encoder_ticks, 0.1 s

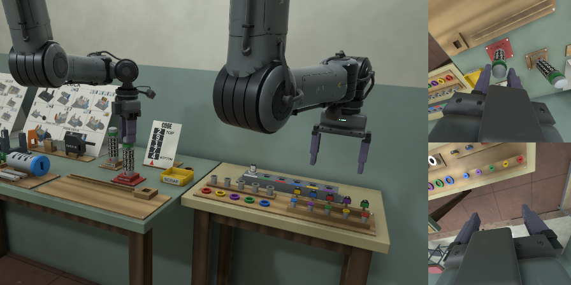R joints -4 -2 16 103 -2 -99 -14, 394 -345 994, 0 0 -100, 0 -100 0, 94. L joints 6 1 18 85 -71 -91 -156, 420 286 949, 0 0 -100, 48 88 0, 38. Torso joints 677. Base. Camera -416 -399 1244, 87 40 -27, 43 -90 5
2002,2031,2233,3219,2022,926,1888,94,2112,2055,2257,3014,1242,1011,270,38,677,0,0,2048

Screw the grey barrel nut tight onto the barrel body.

2002,2031,2233,3218,2022,927,1888,94,2086,2046,2243,3045,1385,1010,458,38,677,0,0,2048
